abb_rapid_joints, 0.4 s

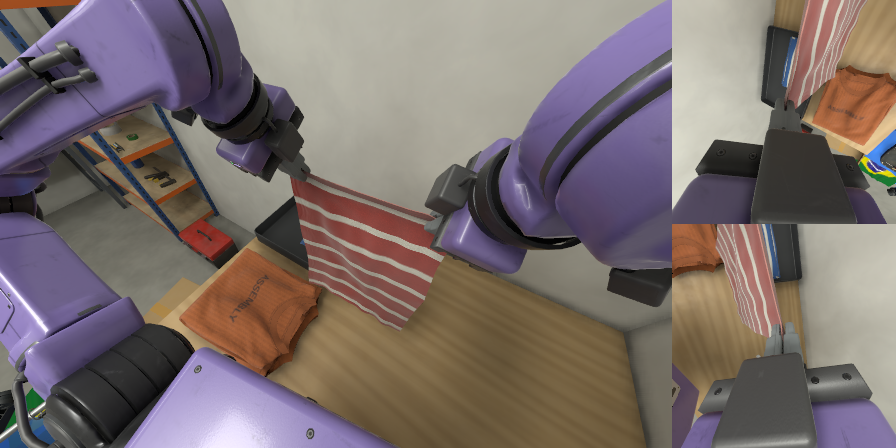R joints 155 35 83 121 -34 -92 29, 349 -22 1335, 54 17 -82, 84 -14 53, 6. L joints 154 65 78 127 -30 -112 0, 379 198 1337, 52 -9 -85, -83 14 -53, 2. Torso joints 831. Base. Head 22 48. Camera 123 30 1545, 62 25 -74, 38 -93 0
T_ROB_R: MoveAbsJ [154.9,34.7,83.3,120.9,-33.5,-92.5,29.5], vmax, fine, tool0;
T_ROB_R: g_MoveTo 6.3;
T_ROB_L: MoveAbsJ [154.3,64.8,78.3,126.6,-29.5,-111.6,-0.1], vmax, fine, tool0;
T_ROB_L: g_MoveTo 2.0;
Set_torso [830.8];
Set_base [0.0,0.0,0.0];
Set_head [22.0,48.0];

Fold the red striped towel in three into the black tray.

T_ROB_R: g_MoveTo 4.7;
T_ROB_L: MoveAbsJ [154.3,64.7,78.3,126.6,-29.5,-111.6,-0.1], vmax, fine, tool0;
T_ROB_L: g_MoveTo 0.0;
Set_base [-0.1,0.0,0.0];
Set_head [21.9,47.9];
